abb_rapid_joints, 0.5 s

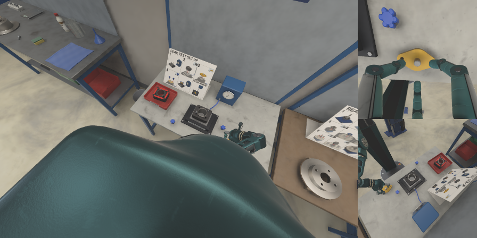R joints 33 21 66 39 -95 80, 455 -157 80, 0 0 -100, -37 -93 0, 60, tips 0 -38 153, 33 19 152, -33 19 152. Torso joints 811. Base. Camera 82 33 903, 36 23 -90, 53 -85 0
MoveAbsJ [32.6,20.9,66.2,39.4,-94.7,79.9], vmax, fine, tool0;
g_MoveTo 59.6;
Set_thumb [0.0,-38.4,152.6];
Set_index [32.9,19.0,152.0];
Set_middle [-32.8,18.9,152.3];
Set_torso [810.5];
Set_base [0.0,0.0,0.0];

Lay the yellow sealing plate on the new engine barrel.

MoveAbsJ [32.5,22.1,59.1,39.3,-90.1,76.3], vmax, fine, tool0;
g_MoveTo 37.0;
Set_thumb [0.0,-25.6,152.6];
Set_index [22.5,12.7,152.0];
Set_middle [-22.3,12.7,152.3];
Set_base [0.1,0.0,0.0];
